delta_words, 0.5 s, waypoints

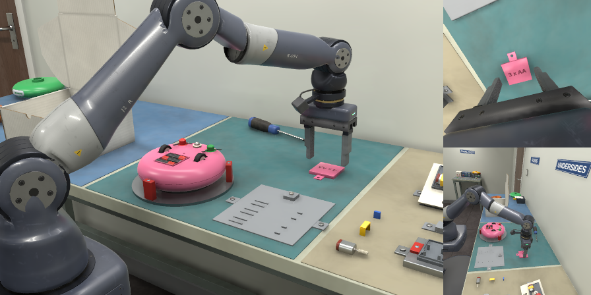R 214 425 1011, 1 100 1, -80 0 61, 73. Base. Camera 464, -2 36 93, 100 5 0

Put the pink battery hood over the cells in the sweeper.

R left 1 down 25 B500500500
